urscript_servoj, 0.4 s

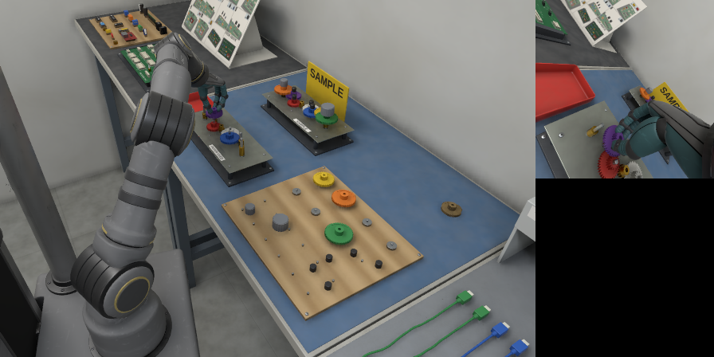R joints -35 33 51 77 -59 63 65, 306 488 80, 0 0 -100, 87 50 0, 8, tips 12 29 105, 20 49 105, 6 50 105. Torso joints 362. Base. Camera 179 -505 669, 20 74 -64, 97 -25 1
servoj([-0.6027, 0.5793, 0.8946, 1.3436, -1.0343, 1.0908, 1.1431])
rq_move(229)
set_thumb([0.012, 0.029, 0.105])
set_index([0.020, 0.049, 0.105])
set_middle([0.006, 0.050, 0.105])
set_torso([0.362])
set_base([0.000, 0.000, 0.0000])

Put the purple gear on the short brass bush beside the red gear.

servoj([-0.6032, 0.5836, 0.8822, 1.3764, -1.0472, 1.0620, 1.1707])
rq_move(255)
set_thumb([0.012, 0.033, 0.104])
set_index([0.020, 0.048, 0.105])
set_middle([0.006, 0.047, 0.104])
